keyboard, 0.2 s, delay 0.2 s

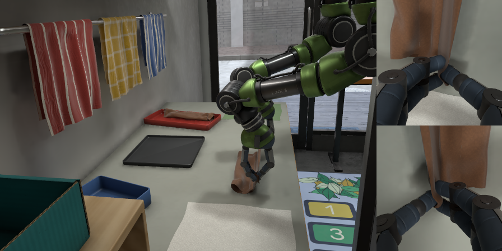R 223 453 1085, -6 100 1, -97 -6 23, 0, tips 0 -10 146, 12 2 148, -12 2 147. L 162 453 840, -6 100 2, 97 6 -23, 0, tips 0 10 146, 12 -2 147, -12 -1 147. Base. Camera 515, -2 33 94, 100 6 0

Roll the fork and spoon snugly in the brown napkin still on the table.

R> a10 r5 w3 L> a11 r5 w2 j1
